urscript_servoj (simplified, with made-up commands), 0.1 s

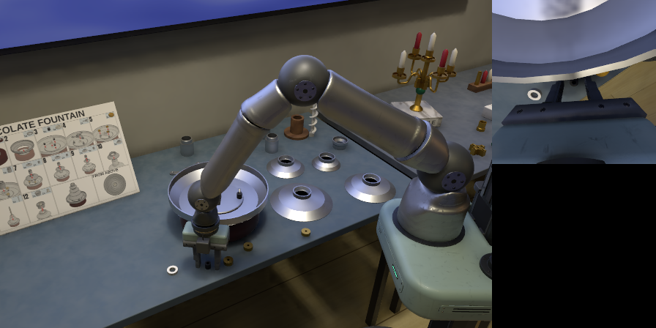R joints 0 53 -2 97 3 30 93, 576 -16 15, 0 0 -100, -99 13 0, 40. Torso joints 505. Base. Camera 476 828 874, 0 -84 -54, -100 -1 1
servoj([0.0021, 0.9274, -0.0351, 1.7005, 0.0523, 0.5159, 1.6295])
rq_move(162)
set_torso([0.505])
set_base([0.000, 0.000, 0.0000])

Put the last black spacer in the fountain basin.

rq_move(254)
